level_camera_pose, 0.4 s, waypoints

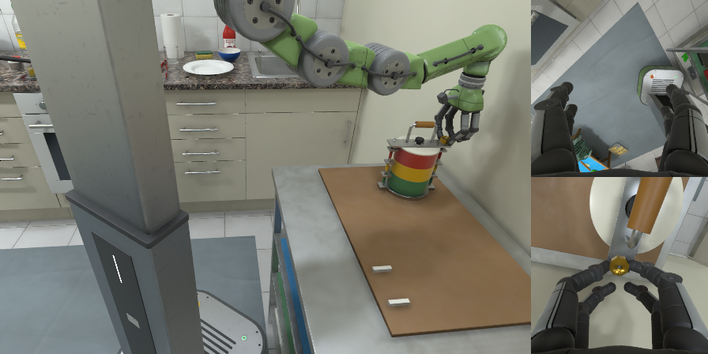R 542 441 888, 0 100 0, -33 0 94, 21, tips 18 -18 147, 18 19 147, -18 14 145, -18 -14 145. L -450 433 1237, 0 100 0, 83 0 -55, 126, tips 18 74 147, 18 -74 147, -18 -74 147, -18 74 147. Base. Camera 629, 2 56 83, 100 -3 0
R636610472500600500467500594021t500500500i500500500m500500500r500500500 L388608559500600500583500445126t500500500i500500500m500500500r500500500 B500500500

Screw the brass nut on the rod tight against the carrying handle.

R635610468500600500546500589006t500513496i500485494m500491496r500509496
